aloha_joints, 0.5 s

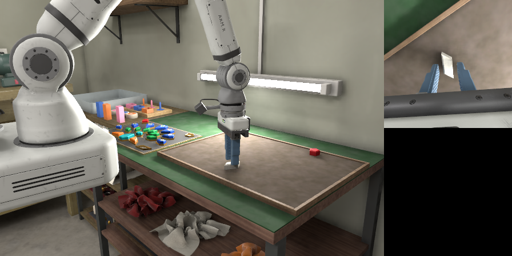R joints 15 39 122 0 18 5, 480 -111 40, 0 0 -100, 34 94 0, 32. Torso joints 508. Base. Camera -53 -733 355, 53 81 -27, 83 -55 -3
[0.258, 0.688, 2.135, -0.005, 0.320, 0.088, 0.29, 0.508, 0.000, 0.000, 0.000]

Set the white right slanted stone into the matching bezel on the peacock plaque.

[0.258, 0.714, 2.130, -0.005, 0.299, 0.089, 0.08, 0.508, 0.000, 0.000, 0.000]
